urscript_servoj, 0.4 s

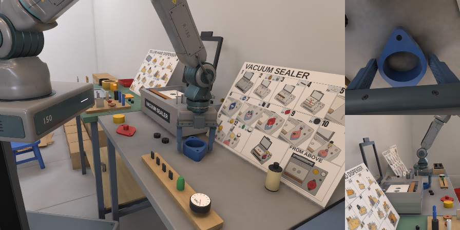R joints 9 52 19 103 -31 30 -70, 563 54 22, 0 0 -100, 98 19 0, 86. Torso joints 499. Camera 559 -583 337, -10 94 -32, 99 12 3
servoj([0.1526, 0.9157, 0.3386, 1.8019, -0.5482, 0.5209, -1.2135])
rq_move(55)
set_torso([0.499])

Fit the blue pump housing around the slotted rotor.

servoj([0.1532, 0.9138, 0.3386, 1.8039, -0.5486, 0.5203, -1.2135])
rq_move(148)
